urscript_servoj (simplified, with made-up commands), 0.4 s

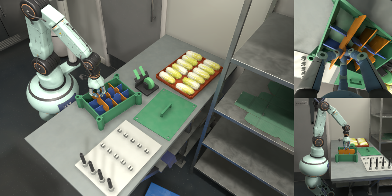R joints -16 1 134 -3 39 -62, 297 86 143, -1 0 -100, 16 99 0, 0, tips 0 -9 146, 5 5 146, -5 5 145. Torso joints 281. Base. Camera 1104 -469 1152, -42 53 -74, 78 63 1
servoj([-0.2789, 0.0175, 2.3323, -0.0595, 0.6758, -1.0852])
rq_move(255)
set_thumb([0.000, -0.009, 0.146])
set_index([0.005, 0.005, 0.146])
set_middle([-0.005, 0.005, 0.145])
set_torso([0.281])
set_base([0.000, 0.000, 0.0000])

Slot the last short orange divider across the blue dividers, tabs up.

servoj([-0.2756, 0.0972, 2.3637, -0.0693, 0.5642, -1.0761])
rq_move(191)
set_thumb([0.000, 0.019, 0.127])
set_index([-0.025, -0.015, 0.115])
set_middle([0.025, -0.015, 0.116])
set_base([0.000, 0.000, -0.0001])
